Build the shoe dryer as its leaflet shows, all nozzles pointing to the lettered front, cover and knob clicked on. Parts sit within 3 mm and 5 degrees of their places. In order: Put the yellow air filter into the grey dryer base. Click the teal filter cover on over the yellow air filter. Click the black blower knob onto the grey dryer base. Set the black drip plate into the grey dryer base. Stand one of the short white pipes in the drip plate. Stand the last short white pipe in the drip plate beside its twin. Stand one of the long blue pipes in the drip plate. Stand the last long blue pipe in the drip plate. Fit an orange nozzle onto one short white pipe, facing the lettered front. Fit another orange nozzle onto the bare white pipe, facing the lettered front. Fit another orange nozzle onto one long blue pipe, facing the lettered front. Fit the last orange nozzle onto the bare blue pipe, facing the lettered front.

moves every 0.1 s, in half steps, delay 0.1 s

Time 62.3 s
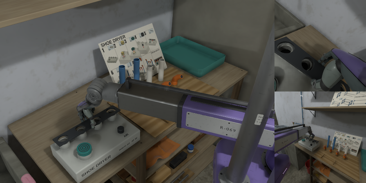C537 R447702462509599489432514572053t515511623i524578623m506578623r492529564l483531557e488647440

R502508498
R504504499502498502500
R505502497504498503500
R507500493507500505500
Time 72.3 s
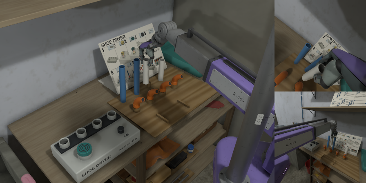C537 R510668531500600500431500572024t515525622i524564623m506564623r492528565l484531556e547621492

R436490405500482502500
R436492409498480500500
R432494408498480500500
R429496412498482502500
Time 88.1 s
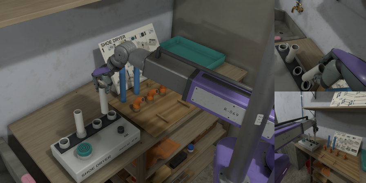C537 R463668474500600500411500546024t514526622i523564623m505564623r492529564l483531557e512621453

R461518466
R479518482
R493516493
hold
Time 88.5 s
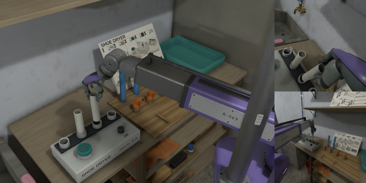C537 R455672468500600500411500546024t514526622i523564623m505564623r492529564l483531557e504624447

R502500500
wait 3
R504498501
R504498503
hold
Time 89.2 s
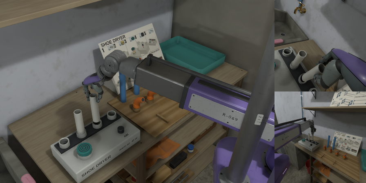C537 R455673468500600500411500546024t514526622i523564623m505564623r492529564l483531557e504626447

hold
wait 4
R504502499
R504506499500500502500
R504508499
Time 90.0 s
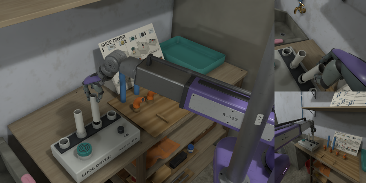C537 R456674468500600500411500546024t514526622i523564623m505564623r492529564l483531557e505626447

R504508499
R502510498
R502510500
R502510500
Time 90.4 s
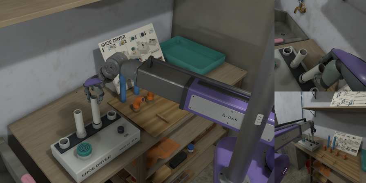C537 R456676468499600500411499546024t514526622i523564623m505564623r492529564l483531557e505628447

R502510500
R502510498
R502510498
R502510500
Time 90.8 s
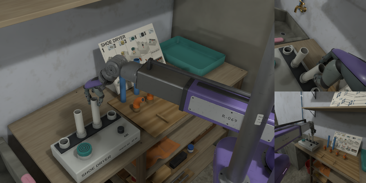C537 R456678468499600500411499546024t514526622i523564623m505564623r492529564l483531557e505630447

R502510500
R502510500
R502510500
R502510500
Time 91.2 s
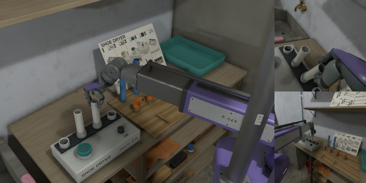C537 R456681468499600500411499546024t514526622i523564623m505564623r492529564l483531557e505632447

R502508500
R502508498
hold
R502502500
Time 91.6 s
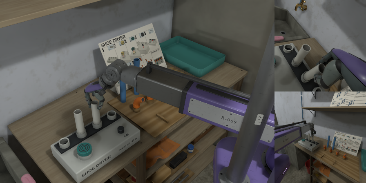C537 R456683468499600500411499546024t514526622i523564623m505564623r492529564l483531557e505634447

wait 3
R502500500t501511497i499493498m500495498r500500499
Rt500501500i500501500m500501500r500500499l499500500
Rt500499500r499500500l499500500
Ri500501500m500501500r499500500l501500500
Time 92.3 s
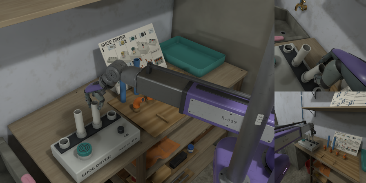C537 R456683468499600500411499546025t514525622i524565623m505565623r492529564l483531557e505634447

R504498501i500501500m500501500r500500501l501500500
Rt500499500i500501500m500501500r501500500
Rt500495500i500505500m500505500r500500501l500500501
R502496498t500492500i500510500m500510500r500500503l500499505
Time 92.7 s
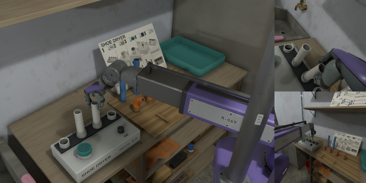C537 R456683468499600500411499546028t514523622i524567623m505567623r492529565l483531556e505634447

R502486498t501490500i500512500m500512500r499501509l500501509
R502474500t501490500i500512500m501512500l500500506
R502454502t501490500i500511500m501511500r499501506l500501504
R505440507t500493500i500508500m501508500r500502504l500500505
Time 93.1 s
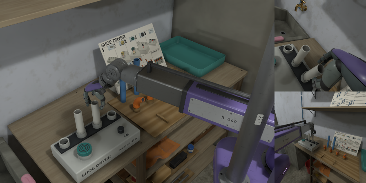C537 R456681468499600500411499546051t515513622i524579623m506579623r492529572l482531563e505632447

R512436525t500497500m500505500r500501504l500502506
R520442548r500501503l500501506
R529456576500506500500t500501500l500501502
R537468596500510500500l500500502
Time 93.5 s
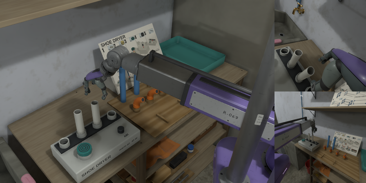C537 R458669473499600500411499546064t515507622i524587623m506587623r491531578l482532569e507622451

R543480606500514500500
R545488610500518500500
R547494610500522498500l500501501
R545498608502522498500
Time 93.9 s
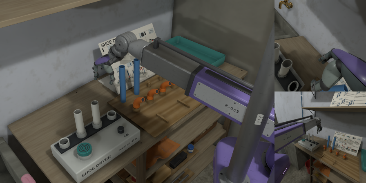C537 R466664494499600499416499554064t515508622i524587623m506587623r491531578l482532570e512618467

R547500606502522498500
R546500604502522500500
R543500597502518500500
R539502589502514500500
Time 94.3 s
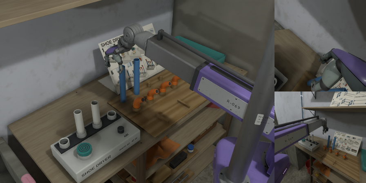C537 R475664516499600500425500566064t515508622i524587623m506587623r491531578l482532570e517618483

R532506571500510498500
R525510553500508498500
R515512529
R508512512
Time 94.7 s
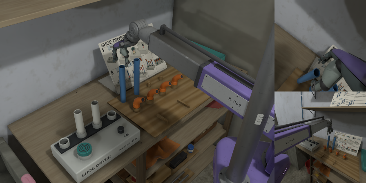C537 R481666532500600500431500572064t515508622i524587623m506587623r491531578l482532571e520619496

R504508501
hold
hold
hold
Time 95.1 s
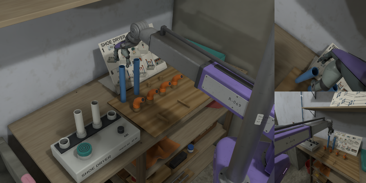C537 R482668534500600500431500573064t515508622i524587623m506587623r491531578l482532571e521621497

hold
hold
R501498496
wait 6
R502506498t500502500m500497500
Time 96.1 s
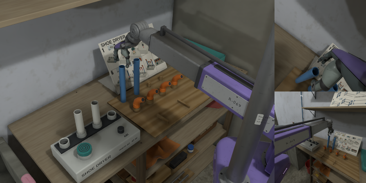C537 R482668533500600500431500573064t515508622i524587623m506587623r491531578l482532571e521621497

R502518498t500506500i500497500m500493500
R502532500t500509500i500493500m500490500
R500542500t500510500i500491500m500489500
R502538500t500508500i500491500m500489500
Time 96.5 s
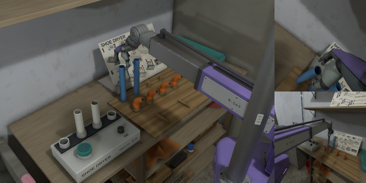C537 R482673533500600500431500573051t515515622i524582623m506579623r491531578l482532571e521624497

R502526498i500492500m500489500
Rt500504500i500492500m500495500
Rt500504500i500491500m500495500
Rt500506500i500492500
